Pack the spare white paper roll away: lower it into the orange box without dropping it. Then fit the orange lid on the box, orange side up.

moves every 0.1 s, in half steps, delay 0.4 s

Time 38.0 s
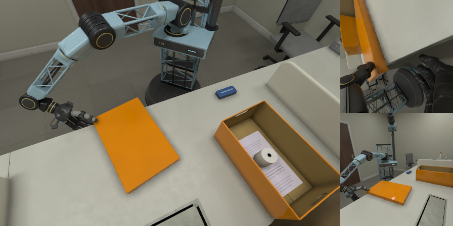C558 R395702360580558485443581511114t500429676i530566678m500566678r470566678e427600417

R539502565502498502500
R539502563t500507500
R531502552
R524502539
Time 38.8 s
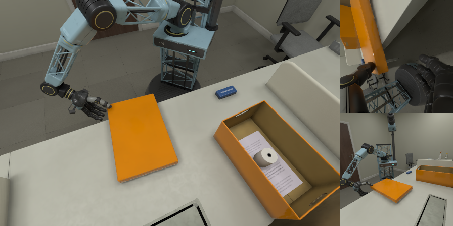C558 R409702382580558485443581512111t500432675i530566678m500566678r470566678e433580419

R500472500
R500460500t500503501
R500466500t500498500
Rt500496500
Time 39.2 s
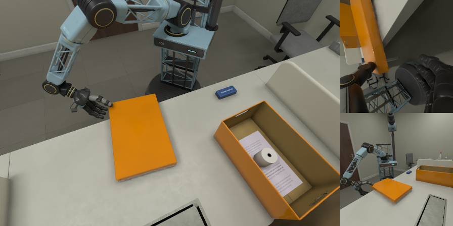C558 R410701383580559485442581512110t500433676i530566678m500566678r470566678e433578419

hold
hold
hold
Rt500518501i500484501m500502502r500484501
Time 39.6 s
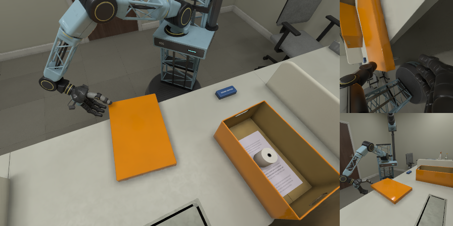C558 R410695383579559485442581511109t500434676i530566678m500566678r470566678e435574420

Rm500512499
Rt500517500i500484500m500516496r500484500
Rt500511498i500485499m500516496r500485499
Rm500516495
Rt500504499m500515494
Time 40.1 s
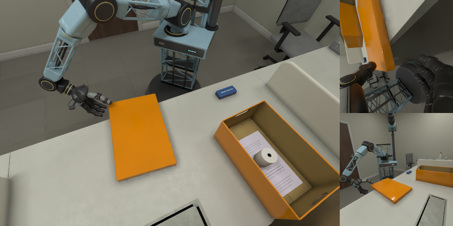C558 R410695383579559485442581511104t500442677i530556679m500570679r470556679e435574420

Rm500515494
Rm500512495
Ri500499500m500508497
Rm500506498
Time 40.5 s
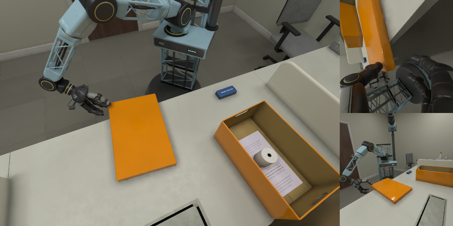C558 R410695383579559485442581511114t500452676i530542678m500589674r470542678e435574420

Rm500505498
Rm500505498
Rm500505498
R500500500500502498500m500504498
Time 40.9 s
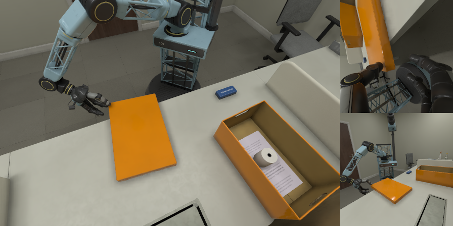C558 R410695383579559485442581511127t500453676i530541678m500603669r470541678e435574420

R504500499497504492500m500504499
R508500501493508485500m500504498
R511500502493512479500m500504499
R515502504492516473500m500504498
R517504505491516469500m500504498
R519504505489518467500m500505497e466540516
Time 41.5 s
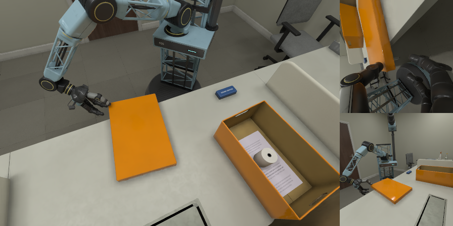C558 R411695383581556483445583511133t500453676i530541678m500609666r470541678e433575421

R519500503489518467500e478544502
R519502503489518467500m500504498e489546492
R517502503489518469500m500504498e490548489
R517502503492516473500m500504498e492542491
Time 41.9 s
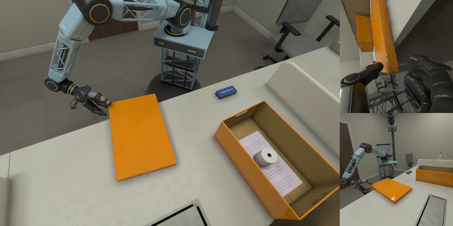C558 R414695384588539472462592510137t500453676i530541678m500613664r470541678e426581426

R513502504493512479500m500505496e490530500
R511500502495508483500m500506495e490524502
R507502503496506486500e494518501
R506502499497504492500
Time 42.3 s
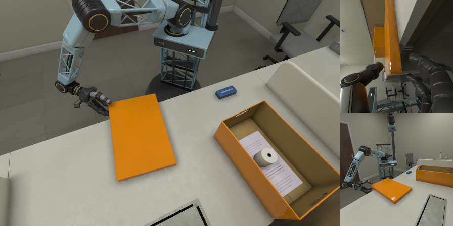C558 R418695384589518458483598506143t500453676i530541678m500619661r470541678e424590424

Re503504495
R500498500500502498500
hold
hold
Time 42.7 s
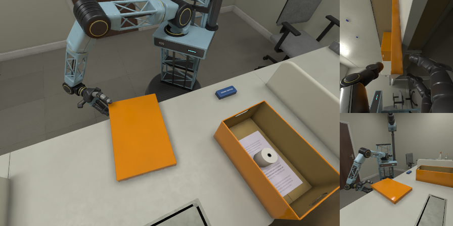C558 R419695384588508453493600504148t500453676i530541678m500625657r470541678e422593424

Rt500510500i500490500r500489500
R502500500t500512502i500492501r500491501
Rt500523496i500485497r500485497
Rt500523495i500485496r500485496
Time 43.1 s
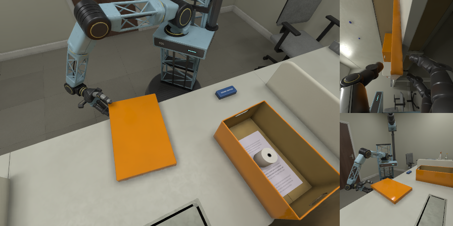C558 R420695384587506452495600503149t500453676i530541678m500626656r470541678e422594424

Rt500523494i500485496r500485496
Rt500519495i500486495r500486495
Rt500520494i500486495r500486495
hold
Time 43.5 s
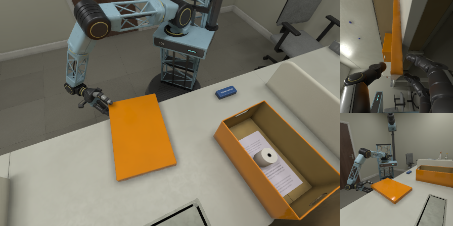C558 R420695384587506452495600503139t500464676i530532678m500626656r470532678e422594424

Rt500519493
Ri500488496
hold
hold
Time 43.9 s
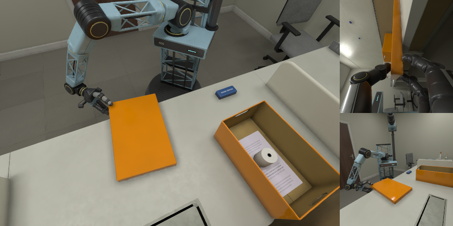C558 R420695384587506452495600503126t500477674i530522675m500626656r470524676e422594424

R502484500
R504466499
R508440499500498500500e508444513
R516426497
R527408492e522412521
R541398487e533404519
R548392486500496498500e535398527
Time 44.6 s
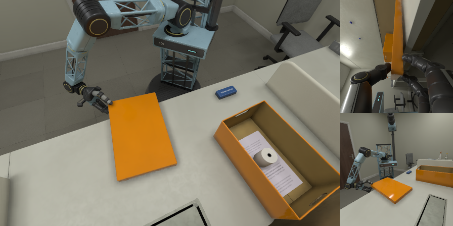C558 R420689384587506452495600503126t500477674i530522675m500626656r470524676e424588425

R551392488e535402531
R554394485498496498500e536406535
R556398485498496498500e542410534
R562400482498496498500e544414535
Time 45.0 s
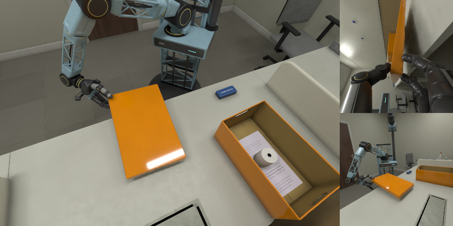C558 R427670381588507453494600504126t500477675i530522675m500626656r470523675e430569429

R568408483498496498500e543420540
R582422479498496498500e539430540
R593440475498496498500e537442530
R602466469499496496500e533458517
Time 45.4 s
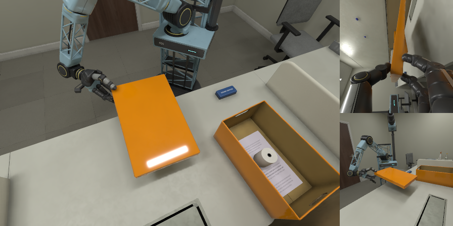C558 R439649378589507454494600504126t500476675i530522675m500626656r470523675e439550435

R610486468500494498500
R613498470500494498500
R614500467498494498500
R615500469
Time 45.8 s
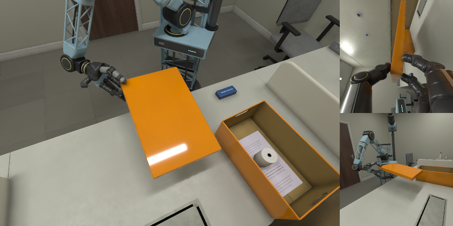C558 R457637373590507457494600503126t500477675i530522675m500626656r470523675e447537442

R612500468498496498500
R613500470500496498500
R612500468500496498500e546494474
R614502467500496498500
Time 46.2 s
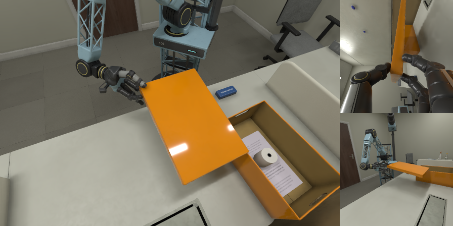C558 R479637366591506460494600503126t500476675i530522675m500626656r470523675e455533438

R615502469498494498500
R613502470
R610504468498496498500
R614504467500496498500
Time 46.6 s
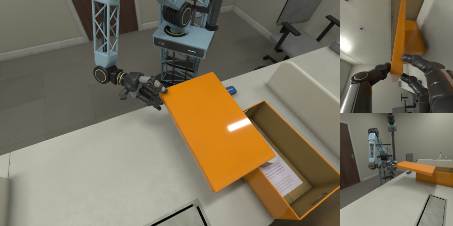C558 R499637360593506463494600503126t500476675i530522675m500626656r470523675e462532435

R614506467500496498500e545506466
R611506470500496498500
R607506471
R593506473500498498500
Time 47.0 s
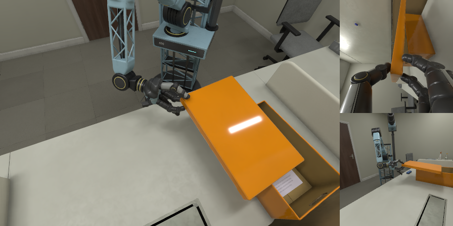C558 R524638352594506467495600502126t500476675i530522675m500626656r470523675e472532428

R579504477500498498500
R558502483
R541502487
R519500495498500498500
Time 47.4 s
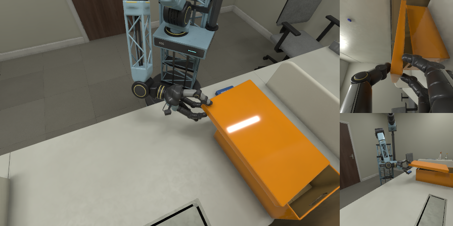C558 R546639345595506469495600502126t500476675i530522675m500626656r470523675e480533422

hold
hold
hold
hold
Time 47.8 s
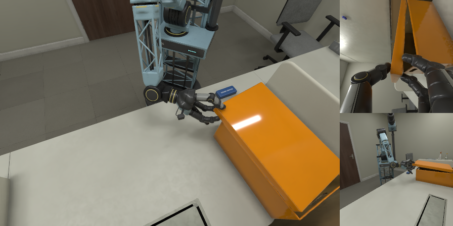C558 R555640343595506470495600502126t500476675i530522675m500626656r470523675e484535419

R510502496495504495500
R519504495493508493500
R529508493491510491500
R533506491491510493500
